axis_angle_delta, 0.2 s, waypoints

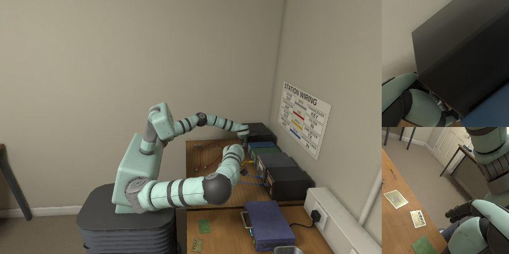R 422 -157 169, 6 -16 -98, -94 -34 0, 81, tips 13 -10 103, 18 89 104, 3 90 105. L 706 487 47, 18 1 -98, 3 -100 -1, 7, tips 17 -29 105, 22 -48 106, 4 -49 104. Base. Camera 316 -837 822, 1 91 -42, 100 -3 -4

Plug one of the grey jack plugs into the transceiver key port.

right position: 0.0 0.0 0.0; thumb: 0.0 0.0 0.0; index: 0.0 0.0 0.0; middle: 0.0 0.0 0.0
left position: 0.0 0.0 0.0; rotation: -0.62 0.10 0.78 0.3; gripper: 0.0; thumb: 0.6 -1.6 -0.7; index: -0.2 0.7 -0.2; middle: 0.0 0.6 -0.3
base: 0.0 0.0 0.0
